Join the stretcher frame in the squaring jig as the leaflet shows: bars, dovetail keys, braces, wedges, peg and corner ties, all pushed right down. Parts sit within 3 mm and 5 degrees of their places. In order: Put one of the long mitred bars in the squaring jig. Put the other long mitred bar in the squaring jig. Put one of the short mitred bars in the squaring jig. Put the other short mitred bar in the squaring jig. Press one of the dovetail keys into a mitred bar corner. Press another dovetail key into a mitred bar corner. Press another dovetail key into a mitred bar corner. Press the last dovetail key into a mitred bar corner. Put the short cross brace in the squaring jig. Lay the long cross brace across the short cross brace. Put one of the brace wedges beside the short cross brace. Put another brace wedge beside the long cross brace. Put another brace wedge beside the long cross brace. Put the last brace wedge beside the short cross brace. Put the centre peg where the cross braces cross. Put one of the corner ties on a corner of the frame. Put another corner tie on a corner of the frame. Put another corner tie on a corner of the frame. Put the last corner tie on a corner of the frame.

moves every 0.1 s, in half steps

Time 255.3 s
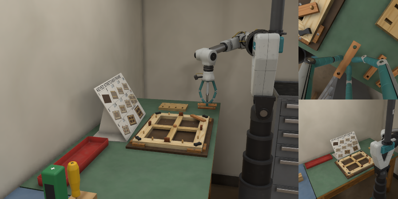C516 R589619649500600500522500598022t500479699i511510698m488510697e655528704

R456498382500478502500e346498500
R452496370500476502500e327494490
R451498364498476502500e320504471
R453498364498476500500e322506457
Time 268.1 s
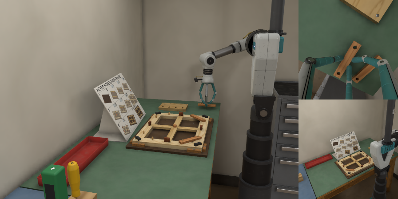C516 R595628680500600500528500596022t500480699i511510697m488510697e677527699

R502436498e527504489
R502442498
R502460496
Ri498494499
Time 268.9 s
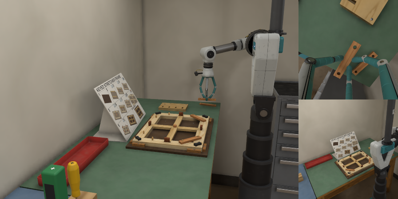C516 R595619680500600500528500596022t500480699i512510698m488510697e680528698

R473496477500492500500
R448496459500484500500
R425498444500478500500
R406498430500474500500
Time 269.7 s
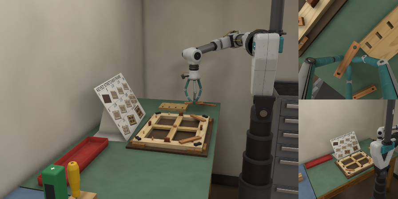C516 R568619660501600499501501600022t500480699i512510698m488510697e644526705

R392496417498468502500e357490485
R392496417498468502500e363494477
R392496417498468500500i498493498m502495499e362496467
R392498417498468500500
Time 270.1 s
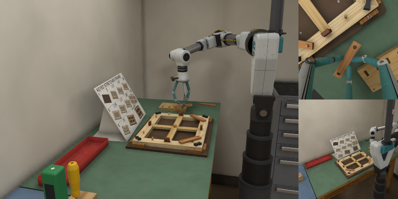C516 R549619646501600498482502598022t500480699i512510698m488510697e619524701

R392498417498468500500i497495499m503495499
R392498417498468502500
R394496417498468502500
R400498421498470502500
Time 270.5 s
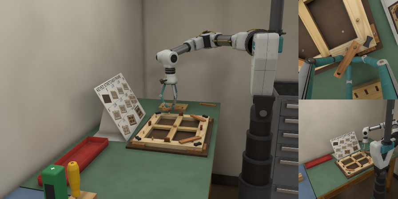C516 R533619635502600498466503594022t500480699i512510698m488510698e597525692

R410500428500472500500
R433504447500480502500
R454506464500486502500
R479506481
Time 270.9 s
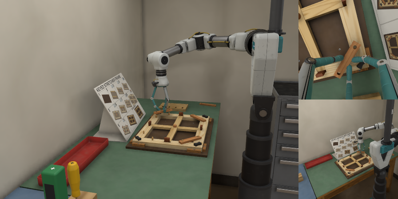C516 R520620625503600498454503589022t500480699i512510698m488510698e584527683

hold
hold
hold
hold
hold
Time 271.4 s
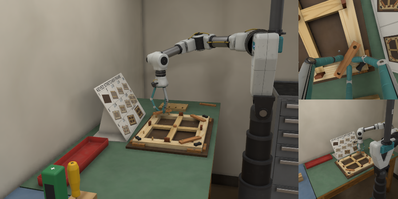C516 R519620624502600497453503588022t500480699i512510698m488510698e583527682

hold
R502498500
Re504494504
hold
R502498498
hold
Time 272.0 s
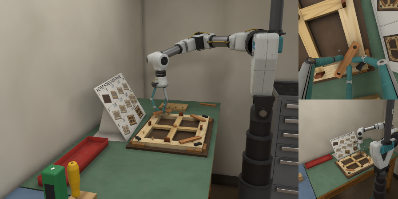C516 R519620624502600497453503588022t500480699i512510698m488510698e583526682

R502498496
hold
R504502496
R504508494
R504514494
R502514496
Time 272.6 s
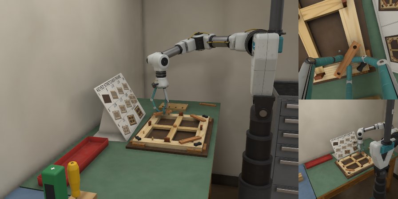C516 R519622624502600497453503588022t500480699i512510698m488510698e582527682

R502510498
hold
hold
hold
R502502498
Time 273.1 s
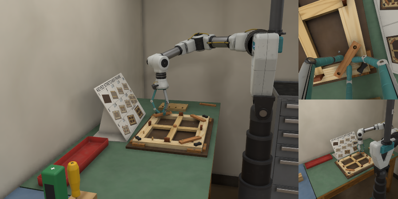C516 R519623624502600497453503588022t500480699i512510698m488510698e582528682

R502508498
R502512498
R502512498t500506499i498496499m502496499
R502508498500502500500t500502500i499499500m501499500
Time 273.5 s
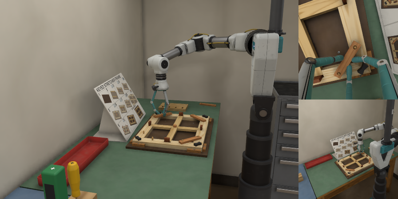C516 R519625624502600497453503588022t500480699i512510698m488510698e582529682

Rt500499500i501500500m499500500
Ri501501500m499501500
Rt500498500i502501500m498501500
Rt500498500i503501500m497501500
Rt500494500i509504501m493503501
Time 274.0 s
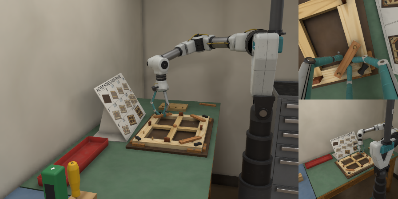C516 R519626624502600497454503589026t500477699i512511697m487512698e582529682

R500498496t500496500i512504502m490503502
Ri513504502m488503502
Ri511502502m489502502
R502500498i509502502m491501502
